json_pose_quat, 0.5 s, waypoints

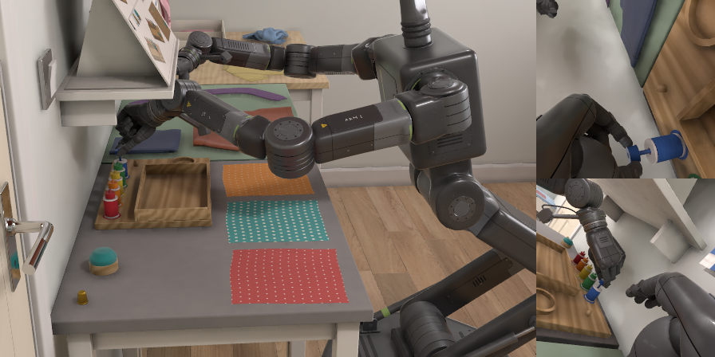R 641 -259 909, 27 50 -82, 39 72 57, 96, tips 15 -12 123, 21 106 124, 4 106 125, -13 107 122, -28 104 102. L 749 -29 866, 70 14 -71, -20 98 0, 8, tips 15 -31 124, 15 -62 125, 6 -44 66, -10 -42 59, -22 -40 54. Base. Camera 580 1683 1478, -9 -92 -38, -99 10 0
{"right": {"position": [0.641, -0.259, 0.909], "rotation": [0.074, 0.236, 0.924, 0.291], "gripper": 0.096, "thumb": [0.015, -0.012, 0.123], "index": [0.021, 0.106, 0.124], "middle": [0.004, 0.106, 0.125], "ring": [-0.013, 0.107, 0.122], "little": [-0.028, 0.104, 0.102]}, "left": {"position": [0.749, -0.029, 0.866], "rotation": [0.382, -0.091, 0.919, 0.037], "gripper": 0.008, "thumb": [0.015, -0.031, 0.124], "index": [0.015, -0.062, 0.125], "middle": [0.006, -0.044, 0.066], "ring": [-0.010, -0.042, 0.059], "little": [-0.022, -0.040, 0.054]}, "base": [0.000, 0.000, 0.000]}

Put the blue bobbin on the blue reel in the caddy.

{"right": {"position": [0.641, -0.260, 0.909], "rotation": [0.074, 0.236, 0.924, 0.290]}, "left": {"position": [0.749, -0.028, 0.852], "gripper": 0.000, "thumb": [0.016, -0.035, 0.123], "index": [0.016, -0.058, 0.124], "ring": [-0.011, -0.042, 0.058]}}
